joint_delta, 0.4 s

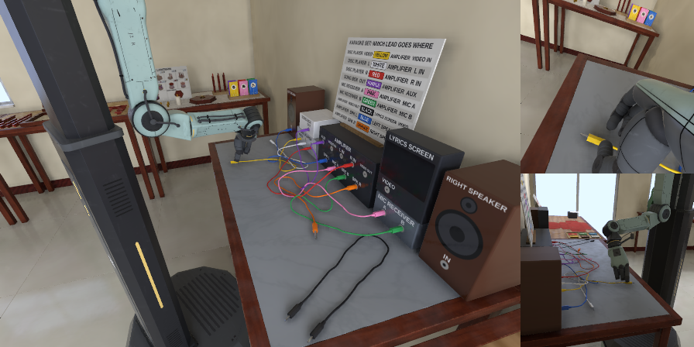R joints 13 -10 93 40 -78 -59, 401 81 821, -21 21 -96, 71 71 0, 9, tips 22 36 129, 23 76 131, 8 53 90, -13 48 80. Torso joints 803. Base. Camera -220 -746 1310, 59 65 -49, 71 -70 -6

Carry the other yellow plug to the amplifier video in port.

R493498465506533481501t500500500i500500500m500500499r500500500 B500500500
